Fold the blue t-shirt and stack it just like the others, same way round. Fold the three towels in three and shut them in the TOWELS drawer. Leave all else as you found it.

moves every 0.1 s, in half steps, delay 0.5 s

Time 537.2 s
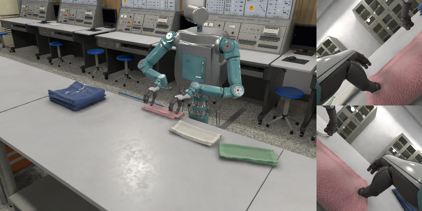C525 R482685664470582451457443430063t515506624i521584625m504585625e470654769 L523685634462582457554557562064t515495624i521416625m504416626e628667670

R529492540489500507500e504508527 L529490540490500509500t500497500
R530500542487500506500 L532498543490500509500
R530508542487500508500 L534510543488500511500e541506535
R531518545487500508500 L534520543488500511500
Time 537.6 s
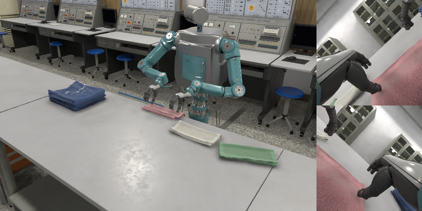C525 R484681665468580449458440432063t515506624i521584625m504585625e470654769 L525681635460580456554560560063t516494624i521416625m504416626e630667670

R529526538487500508500 L527524537488500511500
R520528528487500508500 L520528528489500509500
R513530517489500509500 L513530517490500509500
R507532511491500507500 L507532509490500509500
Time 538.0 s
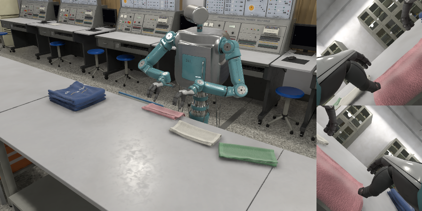C525 R489680673465575443460434437060t515509624i521584625m504585625e472656776 L530680642456575451550566556060t516491624i521416625m504416626e638669677

R504532506492500506500 L504532506491500507500
R503528503492500504500 L503528503494500506500
R501524503493500502500 L501526503494500504500
R501522503495500502500e506504496 L502522501497500503500
